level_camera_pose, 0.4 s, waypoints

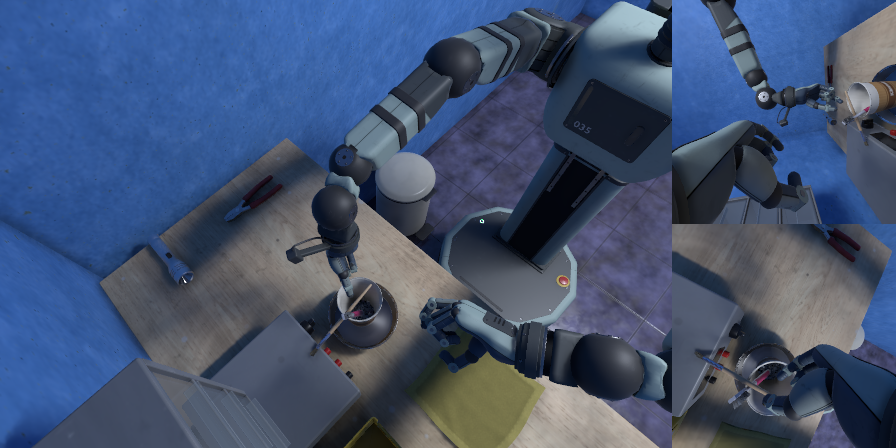R -43 727 245, 23 68 -70, -23 74 64, 13, tips 13 21 105, 13 58 105, 6 37 62, -8 34 56. L 80 578 112, -76 61 -23, 48 29 -83, 21, tips 13 -16 91, 13 -63 92, 6 -37 62, -8 -34 55. Camera 896, -8 88 46, 100 9 0
R489682311523568430477574564013t500500500i500500500m500500500r500500500 L520645278424561477548529417021t500500500i500500500m500500500r500500500

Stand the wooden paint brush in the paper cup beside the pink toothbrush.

R490683311523568430477574564013i500499500m499500500 L520644278424561477548529417022t500500501
